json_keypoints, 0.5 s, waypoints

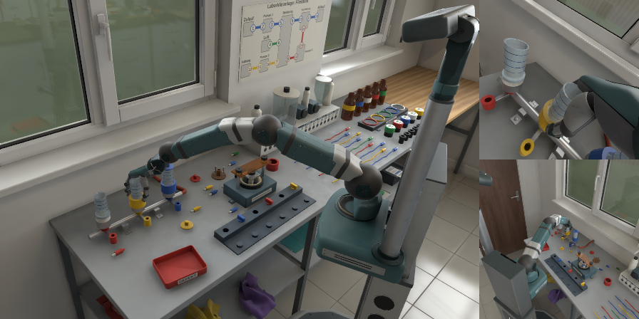R 816 171 119, 4 25 -97, 99 -13 0, 52, tips 10 14 124, 22 79 126, 4 82 125. Base. Camera 23 1099 1025, 33 -78 -53, -91 -42 5
{"arm": {"points": [811.4, 140.9, 235.6, 780.2, 175.4, 119.2, 851.5, 165.9, 119.6], "thumb": [10.1, 13.5, 124.1], "index": [22.2, 79.3, 125.6], "middle": [4.2, 81.6, 125.3]}, "base": [0.0, 0.0, 0.000]}

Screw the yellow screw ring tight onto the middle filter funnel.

{"arm": {"points": [808.7, 132.9, 234.4, 780.9, 174.2, 119.6, 850.4, 160.8, 119.8], "thumb": [12.7, 12.3, 124.2], "index": [22.5, 80.4, 125.6], "middle": [4.0, 82.6, 125.4]}, "base": [-0.1, 0.0, 0.000]}
